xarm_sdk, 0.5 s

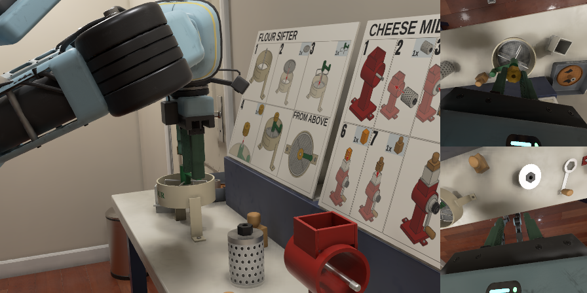R 451 -164 187, 0 1 -100, -2 -100 -1, 42. L 501 71 179, 0 0 -100, 38 93 0, 27. Base. Camera 207 -1016 388, 32 93 -19, 94 -33 -5
right.set_servo_cartesian([451.3, -163.6, 187.0, -179.5, 0.1, -1.0])
right.set_gripper_position(328)
left.set_servo_cartesian([501.2, 71.1, 179.4, 179.9, -0.2, 157.8])
left.set_gripper_position(209)
base.move(0.0, 0.0, 0.0)

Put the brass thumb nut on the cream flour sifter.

right.set_servo_cartesian([451.3, -163.4, 186.9, -179.5, 0.1, -1.0])
left.set_servo_cartesian([499.4, 73.1, 171.5, 179.9, -0.3, 157.5])
left.set_gripper_position(4)
base.move(-0.1, 0.0, 0.0)
